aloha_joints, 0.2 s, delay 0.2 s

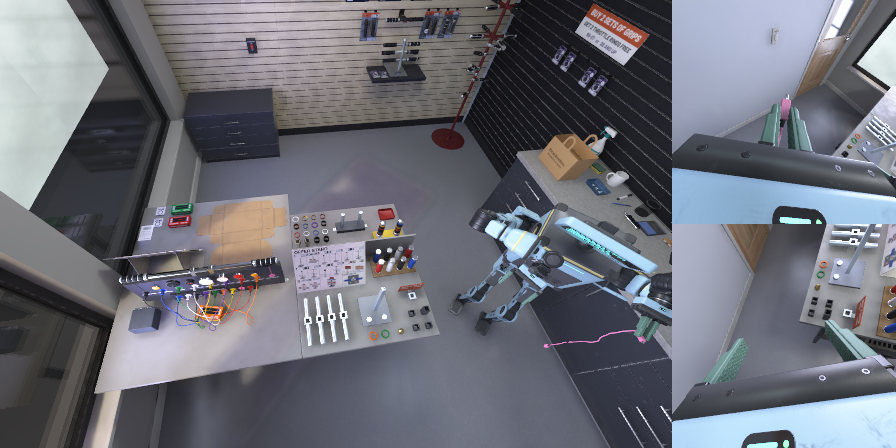R joints 141 39 -88 117 -99 102 -88, 478 -183 477, 63 -20 -75, -31 -95 -1, 108. L joints 153 41 -82 110 -106 90 -112, 489 175 653, 90 0 -44, 1 -100 1, 12. Torso joints 466. Base. Camera 1332 -572 1642, -47 -31 -82, -59 81 3
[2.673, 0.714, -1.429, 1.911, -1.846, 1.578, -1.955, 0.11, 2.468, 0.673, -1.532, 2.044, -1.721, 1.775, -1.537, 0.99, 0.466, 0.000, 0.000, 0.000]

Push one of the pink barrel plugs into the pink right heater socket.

[2.673, 0.714, -1.430, 1.911, -1.846, 1.578, -1.955, 0.00, 2.468, 0.673, -1.533, 2.043, -1.721, 1.774, -1.538, 0.99, 0.466, 0.005, 0.005, -0.013]
